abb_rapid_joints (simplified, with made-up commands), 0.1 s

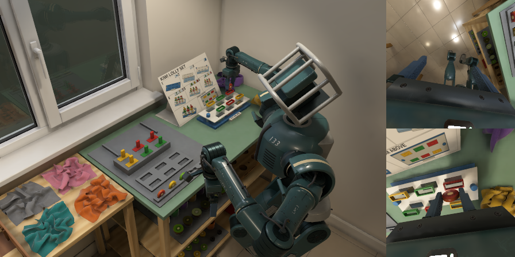R joints 100 113 -89 66 -97 98 -1, 135 -752 140, 1 1 -100, -73 -68 -2, 39. L joints 105 54 -81 120 109 -103 69, 363 205 249, 0 0 -100, 0 -100 0, 110. Torso joints 372. Base. Camera 485 976 1136, -6 -80 -60, -100 7 0
T_ROB_R: MoveAbsJ [100.3,113.2,-89.0,66.2,-97.2,98.1,-0.6], v10, fine, tool0;
T_ROB_R: g_MoveTo 39.5;
T_ROB_L: MoveAbsJ [105.0,54.3,-81.1,120.1,108.6,-103.4,68.8], v10, fine, tool0;
T_ROB_L: g_MoveTo 110.0;
Set_torso [372.4];
Set_base [0.0,0.0,0.0];

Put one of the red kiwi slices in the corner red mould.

T_ROB_R: MoveAbsJ [100.1,112.5,-90.7,63.8,-97.2,95.7,-1.8], v150, fine, tool0;
T_ROB_R: g_MoveTo 38.7;
Set_base [0.1,0.1,0.0];
